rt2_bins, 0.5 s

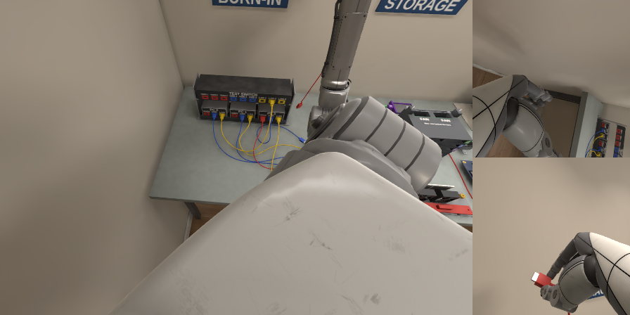R 331 -793 581, 60 -52 -61, -7 -80 60, 4, tips 17 37 133, 17 67 134, 7 49 68, -12 46 60. L 206 226 51, 33 -93 15, -67 -11 74, 104, tips 9 10 133, 25 -112 135, 6 -113 135, -11 -113 131. Base. Head -47 59. Camera 98 -51 752, 36 -38 -85, -73 -69 0

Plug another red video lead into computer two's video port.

0 137 138 211 102 101 90 255 128 128 128 128 128 128 128 128 128 128 128 128 128 128 128 128 128 128 0 128 128 128 128 128 128 128 128 128 128 128 128 128 128 128 128 128
